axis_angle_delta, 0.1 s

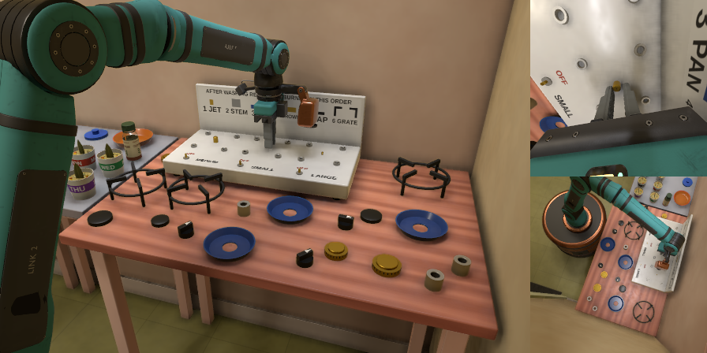R 837 76 70, 0 0 -100, 93 36 -1, 17. Camera 45 -569 522, 67 56 -48, 63 -77 -2

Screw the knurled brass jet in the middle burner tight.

position: -0.1 1.2 0.1; rotation: -0.30 -0.95 -0.13 0.1
